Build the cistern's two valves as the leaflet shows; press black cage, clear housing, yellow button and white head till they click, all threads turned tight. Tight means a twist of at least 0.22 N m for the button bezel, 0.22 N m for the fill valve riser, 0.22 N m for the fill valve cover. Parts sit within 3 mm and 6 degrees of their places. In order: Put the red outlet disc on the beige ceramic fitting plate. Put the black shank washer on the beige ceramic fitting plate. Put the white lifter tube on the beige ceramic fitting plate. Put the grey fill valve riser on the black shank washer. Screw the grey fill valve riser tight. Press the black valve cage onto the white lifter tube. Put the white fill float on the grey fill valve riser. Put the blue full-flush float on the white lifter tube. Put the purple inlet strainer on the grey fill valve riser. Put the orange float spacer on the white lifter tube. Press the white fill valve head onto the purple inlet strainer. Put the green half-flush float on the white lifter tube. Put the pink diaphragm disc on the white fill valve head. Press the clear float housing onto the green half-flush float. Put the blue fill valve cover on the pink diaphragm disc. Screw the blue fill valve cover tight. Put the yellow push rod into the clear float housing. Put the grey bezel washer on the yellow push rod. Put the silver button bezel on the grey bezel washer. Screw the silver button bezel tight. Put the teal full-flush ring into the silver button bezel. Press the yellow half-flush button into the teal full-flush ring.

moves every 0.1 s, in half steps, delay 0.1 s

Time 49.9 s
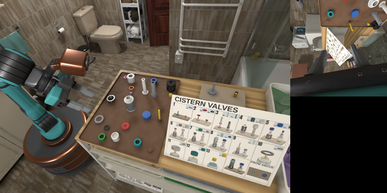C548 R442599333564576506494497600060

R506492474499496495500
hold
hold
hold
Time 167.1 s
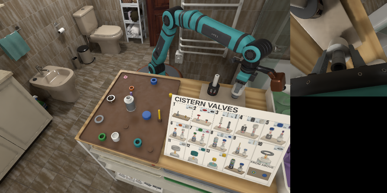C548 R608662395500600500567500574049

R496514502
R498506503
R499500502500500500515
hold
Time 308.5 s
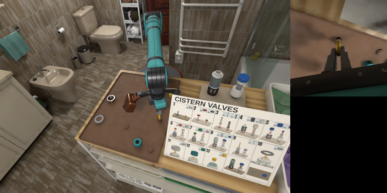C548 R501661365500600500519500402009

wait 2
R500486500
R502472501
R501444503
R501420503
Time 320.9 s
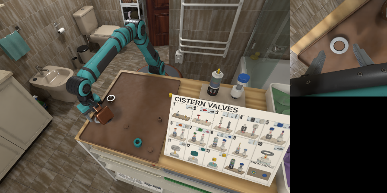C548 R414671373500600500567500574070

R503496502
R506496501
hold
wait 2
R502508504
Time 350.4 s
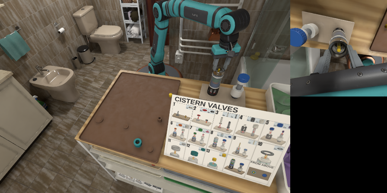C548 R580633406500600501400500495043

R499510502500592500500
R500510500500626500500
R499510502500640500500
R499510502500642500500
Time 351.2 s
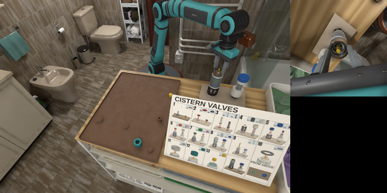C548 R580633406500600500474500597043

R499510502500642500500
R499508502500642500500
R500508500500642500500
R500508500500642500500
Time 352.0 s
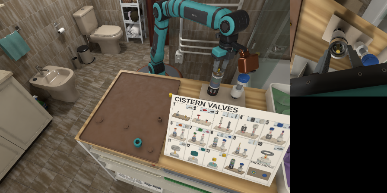C548 R580633406500600500599500516043

R499508502500642500500
R499508502500642500500
R499508502500642500500
R499508502500642500500
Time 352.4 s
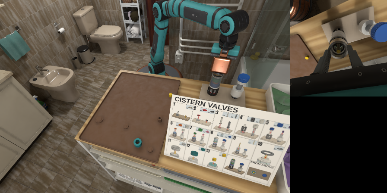C548 R580633406500600500584500446043

R499508502500642500500
R499508502500642500500
R499508502500642500500
R499508502500642500500
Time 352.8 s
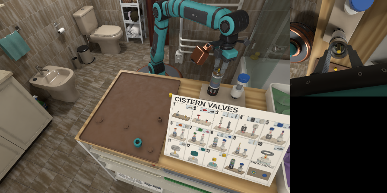C548 R580633406500600500506500400043

R499508502500636500500
R500508500500596500500
R500508500500552500500
hold
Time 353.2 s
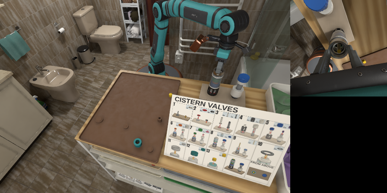C548 R580633406500600500442500418043

hold
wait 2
R499500502
R496492502500492500500
R498490503500452500500
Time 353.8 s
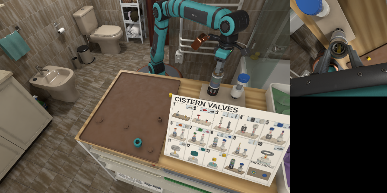C548 R580633406500600500437500423043

R498490503500408500500
R498492503500374500500
R497496501500362500500
R497498501498360499500
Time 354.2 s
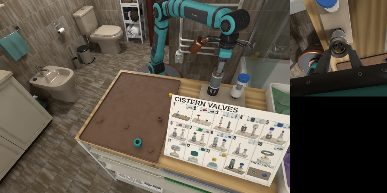C548 R580632406500600501484500401043

R496498502498360499500
R498496503498360499500
R498496503500360500500
R499496502500358500500
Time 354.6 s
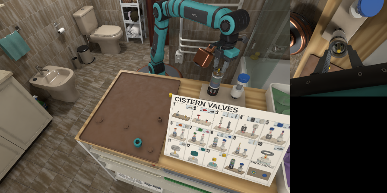C548 R580632406500600500562500422043

R499498502498358499500
R497498501498360499500
R496498502499360497500
R496496502500360500500
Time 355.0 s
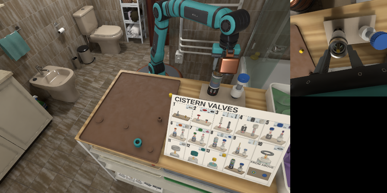C548 R580633406500600500600500494043

R496496502501360498500
R499496502500360500500
R499498502501360498500
R499498502501358498500
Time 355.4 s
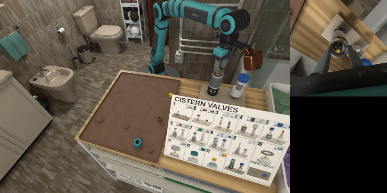C548 R580632406499600500571500570043

R496498502501358498500
R496496502501360498500
R497496501498360499500
R499496502500360500500
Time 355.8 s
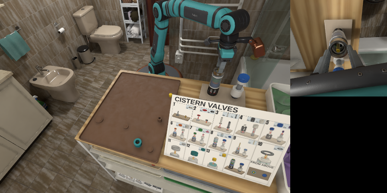C548 R580633406500600500495500600043

R499498502500360500500
R498498503502360501500
R497498501500360500500
R496498502500358500500
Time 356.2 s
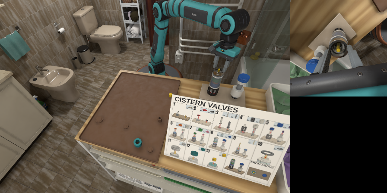C548 R580633406500600500423500564043

R497498501500366500500
R499506502502406501500
R500512500502458501500
R499514502502532501500
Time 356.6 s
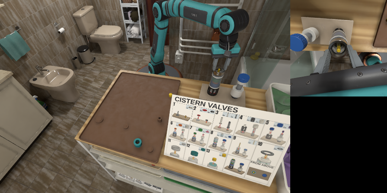C548 R580633406500600500400500499043

R499508502500590500500
R499508502500628500500
R499508502500640500500
R499508502500642500500
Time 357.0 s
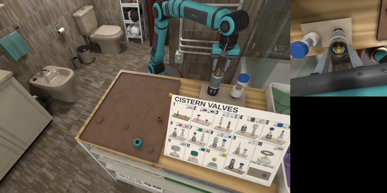C548 R580633406500600500411500545043

R499508502500644500500
R499508502501644498500
R499508502501644498500
R499508502500644500500
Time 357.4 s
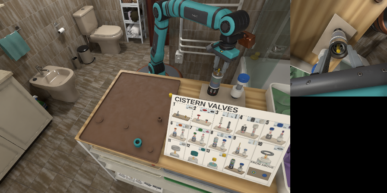C548 R580634406500600500474500597043

R499508502500644500500
R499508502500642500500
R499508502500642500500
R499508502500642500500
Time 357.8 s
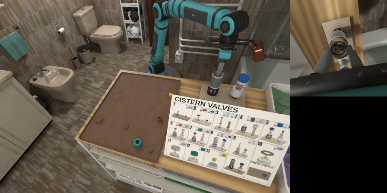C548 R580634406500600500554500584043

R499508502500644500500
R499508502500644500500
R499508502500644500500
R499508502500644500500
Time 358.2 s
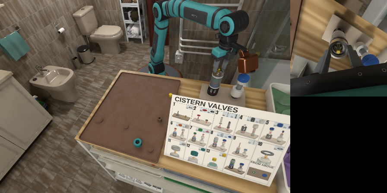C548 R580634406500600500596500526043

R500508500500642500500
R500508500500642500500
R500508500500642500500
R499508502500644500500
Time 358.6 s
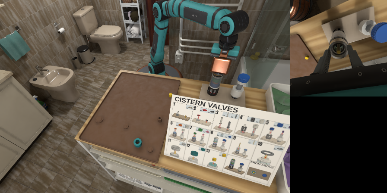C548 R580634406500600500578500438043

R499508502500644500500
R499508502500644500500
R499508502500644500500
R500508500500642500500
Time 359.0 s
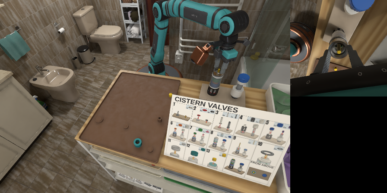C548 R580634406500600500506500400043

R500508500500636500500
R498508499500596500500
R497508501500552500500
hold
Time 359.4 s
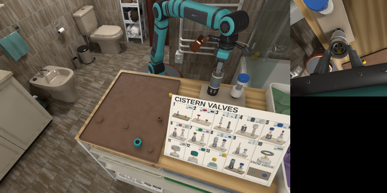C548 R580634406500600500440500420043

hold
hold
R499498502
R499492502500494500500
R499490502500454500500
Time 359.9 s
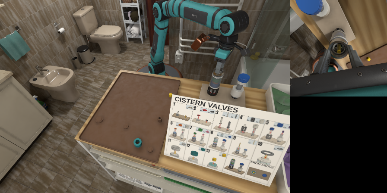C548 R581634406500600500438500422043

R498490503500410500500
R496492502500376500500
R496496502498362499500
R496496502498360499500
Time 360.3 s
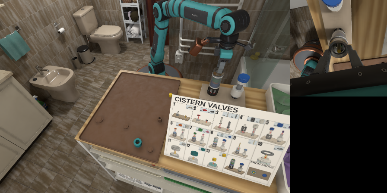C548 R580633406500600501494501400043

R498496503498358499500
R498496503500360500500
R499498502500360500500
R499498502498360499500
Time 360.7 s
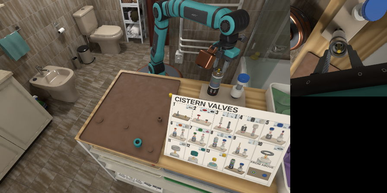C548 R580633406500600501570501429043

R497496501498358499500
R496496502498358499500
R496496502498360499500
R499498502499360497500
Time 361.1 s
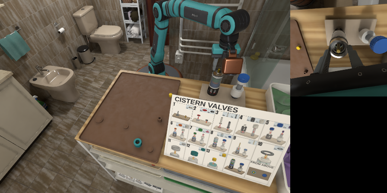C548 R580633406500600500600500505043

R499498502501360498500
R497498501500360500500
R497498501500360500500
R496496502498360499500
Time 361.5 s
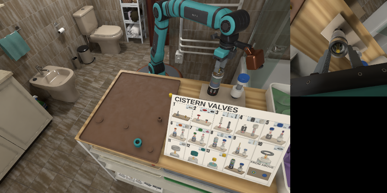C548 R580633406499600500564500577043

R498496503501358498500
R496496502501358498500
R497498501500360500500
R497498501500360500500
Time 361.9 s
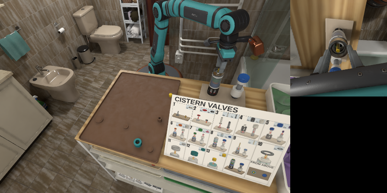C548 R580633406500600500485500599043

R498498503500360500500
R498498503502360501500
R499498502502360501500
R499496502500360500500
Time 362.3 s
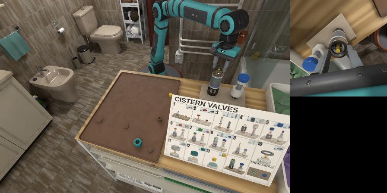C548 R580633406500600500417500555043

R499498502500366500500
R497504501500406500500
R497514501502458501500
R498514499502532501500
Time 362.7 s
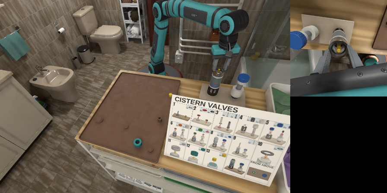C548 R580634406500600500400500497043

R499508502500588500500
R499508502500626500500
R499508502500640500500
R499508502500644500500
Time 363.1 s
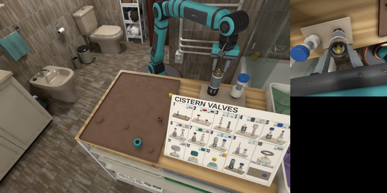C548 R580634406500600500416500554043

R499508502500644500500
R499508502500644500500
R499508502501644498500
R499508502501644498500
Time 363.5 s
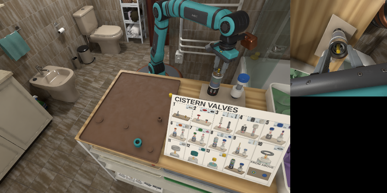C548 R580634406500600500484500599043

R499508502500644500500
R499508502500642500500
R499508502500642500500
R499508502500642500500
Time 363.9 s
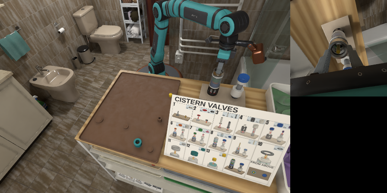C548 R580634406500600500563500578043

R499508502500644500500
R499508502500644500500
R499508502500644500500
R499508502500642500500
